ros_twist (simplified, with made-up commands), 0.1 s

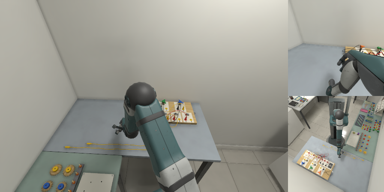R 630 95 110, 36 52 -77, 83 -56 1, 34, tips 15 13 109, 15 80 110, 6 44 74. Base. Camera 20 142 873, 72 -29 -63, -37 -93 0

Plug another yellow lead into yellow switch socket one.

twist: {linear: {x: -0.008, y: 0.237, z: -0.092}, angular: {x: 0.08, y: -0.03, z: 0.35}}
gripper: {position: 0.034}
thumb: {thumb_x: 0.000, thumb_y: 0.000, thumb_z: 0.000}
index: {index_x: 0.000, index_y: 0.000, index_z: 0.000}
middle: {middle_x: 0.000, middle_y: 0.000, middle_z: 0.000}
cmd_vel: {linear: {x: 0.000, y: 0.000}, angular: {z: 0.00}}
